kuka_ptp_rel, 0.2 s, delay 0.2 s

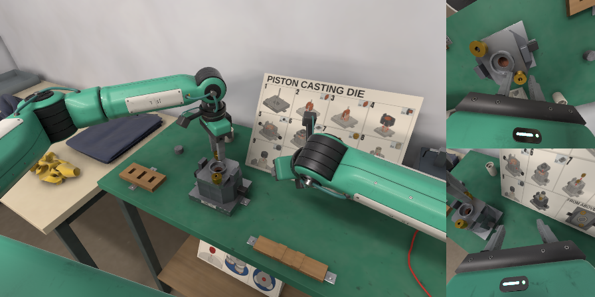R joints 76 52 -82 122 -131 63 52, 605 -150 152, 62 30 -73, 43 -90 0, 70. L joints 86 21 -87 79 -94 91 -165, 667 67 121, 0 0 -100, 69 72 0, 35. Torso joints 642. Base. Camera 89 -202 622, 73 32 -61, 34 -94 -9

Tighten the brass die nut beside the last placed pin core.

L: PTP_REL {A1 -0.24, A2 -0.08, A3 0.47, A4 -0.05, A5 -0.22, A6 0.42, A7 21.14}
